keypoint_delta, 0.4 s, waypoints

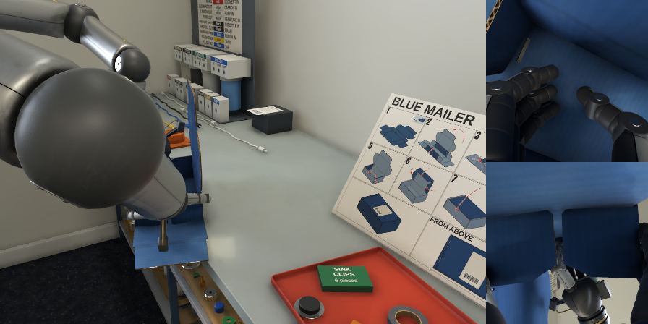R -169 415 764, -16 51 85, -98 0 -19, 126, tips 0 -89 136, 23 76 145, 0 79 142, -23 81 141. L -178 435 909, 33 93 17, 55 -4 -83, 20, tips 0 20 145, 23 -18 146, 0 -18 147, -23 -14 147. Base. Camera 1265, 0 39 92, 100 0 0

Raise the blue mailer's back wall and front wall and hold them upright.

R543502489467498514478498474t500506504i500485505m500499500r500499501 L514502479496500516493500502t500500500i500500500m500500500r500496501 B500500500
